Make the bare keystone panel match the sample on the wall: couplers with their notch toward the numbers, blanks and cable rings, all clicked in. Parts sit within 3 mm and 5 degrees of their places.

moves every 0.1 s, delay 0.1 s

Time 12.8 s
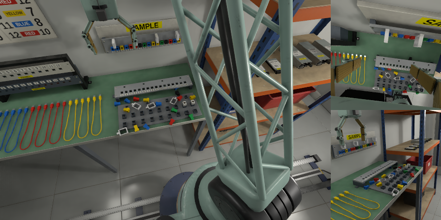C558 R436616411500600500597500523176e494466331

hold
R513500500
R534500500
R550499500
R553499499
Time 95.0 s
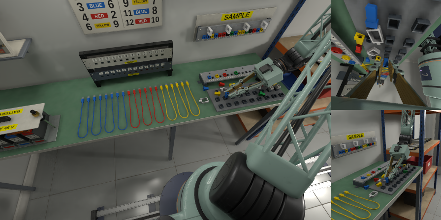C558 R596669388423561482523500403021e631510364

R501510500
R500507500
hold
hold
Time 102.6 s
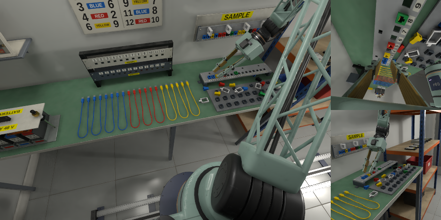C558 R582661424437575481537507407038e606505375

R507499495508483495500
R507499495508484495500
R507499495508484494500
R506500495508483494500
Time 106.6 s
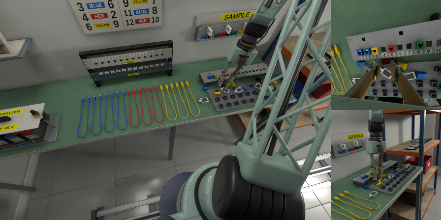C558 R592674413486598488599514494032e586488368

R500476500
R500463500502502500500
R497458501503506500500
R485456499504512500500
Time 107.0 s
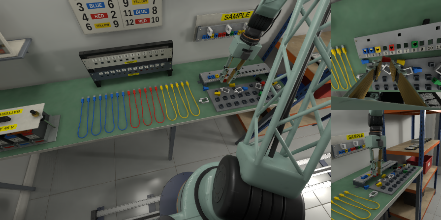C558 R592663413486599491599513492032e584481362

R472463499505516500500
R460479499504518501500
R454494499502518503500
R452505499500519504500
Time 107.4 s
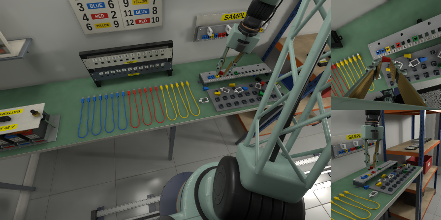C558 R579650413486599501594514470032e575468349

R452509499499519504500
R454516499499519504500
R457524499498519504500
R468532499497517503500
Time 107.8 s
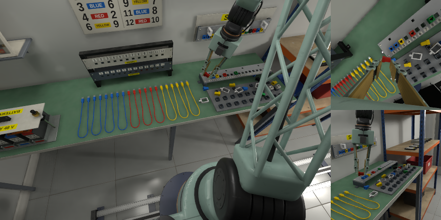C558 R559655412484599504581516444032e565468351

R480536499496514503500
R491534500496510503500
R497527500497506502500
R500515500499503501500
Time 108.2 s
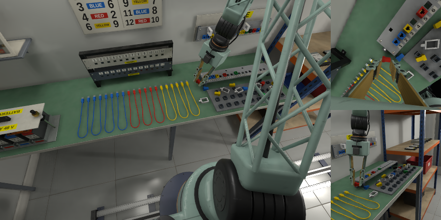C558 R551669412481598501569514429032e561476362

hold
hold
hold
R500505500
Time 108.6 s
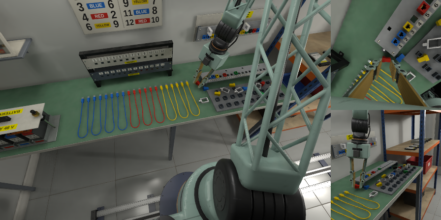C558 R551671412481598502567515428032e562479365

R499509500
R499509501
R500504500
R500501500
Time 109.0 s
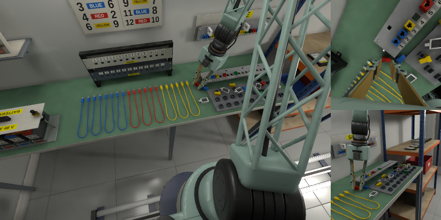C558 R551674412481598501568514428032e562481367

hold
hold
hold
R500500500500500500510
R500500500500500500509
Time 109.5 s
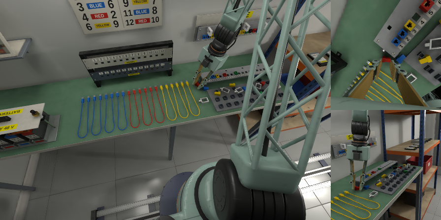C558 R550674412481598502568514428032e562481367

hold
hold
R501499500500501500500
R501493500500503499500
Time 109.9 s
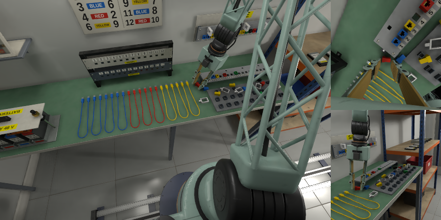C558 R550674412481598502567514428041e562481367

R502487500499506498485
R501486501499511497500
R500491503498515496500
R498494503498517495500
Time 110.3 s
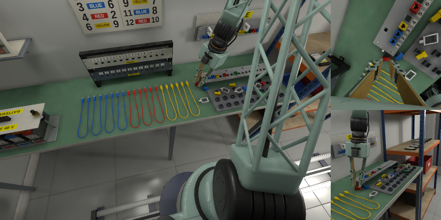C558 R551669412484599503558512420026e560478364

R497495504498517495500
R498495504498517495500
R498497505498518495500
R497498505498518495500
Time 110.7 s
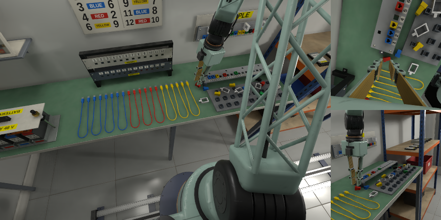C558 R550667414492600503536506407026e555476362

R497498504498518495500
R498498504498517495500
R498497503498517495500
R498498504498518495500
